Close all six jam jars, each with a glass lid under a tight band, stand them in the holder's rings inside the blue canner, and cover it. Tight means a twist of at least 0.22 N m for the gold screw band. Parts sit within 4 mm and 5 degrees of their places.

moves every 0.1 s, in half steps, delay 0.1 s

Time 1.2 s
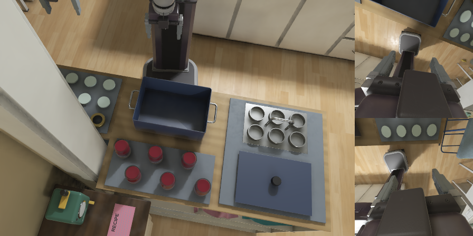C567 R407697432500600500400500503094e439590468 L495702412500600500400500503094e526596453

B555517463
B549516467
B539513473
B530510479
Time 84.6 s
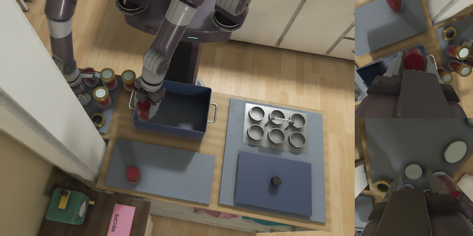C567 R413758382500600501471500596067e431640409 L480726353480595477423500564057e525625406

R504524502
R504532502
R504528504
R502516502
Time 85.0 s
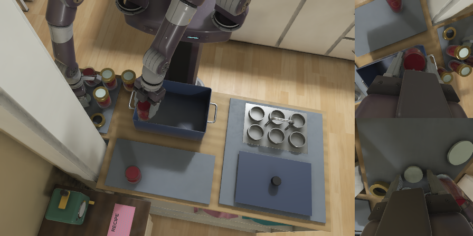C567 R414765382500600501471499596067e430645406 L480726353480595477423500564057e525625406

R502506502498500502478
hold
hold
R502498500
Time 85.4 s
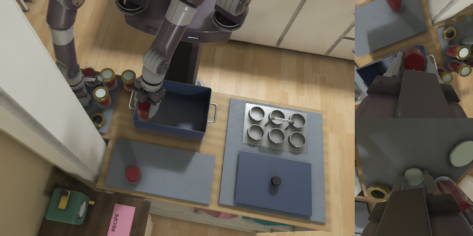C567 R414766382500600500471500596050e430646406 L480726353480595477423500564057e525625406

hold
hold
R502488502
R502472502500498500500
R504450504500484500500
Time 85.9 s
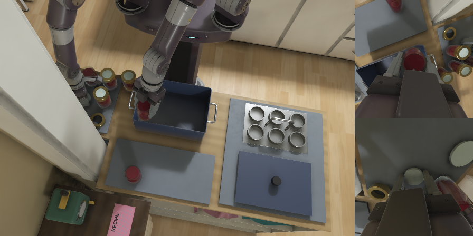C567 R414765382500600500471500596050e430645406 L480726353480595477423500564057e525625406

R509426511500460500500
R513420517500434500500
R516432523502412498500
R516450527502402498500
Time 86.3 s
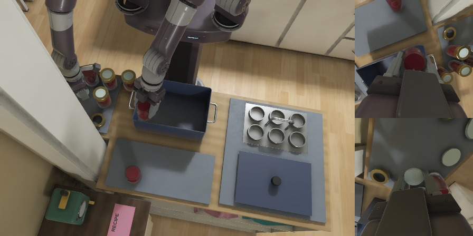C567 R415752384499600499445500583050e434634413 L480726353480595477423500564057e525625406

R516462527502398500500
R516470523502404500500
R514478521500418500500
R511486515500444500500
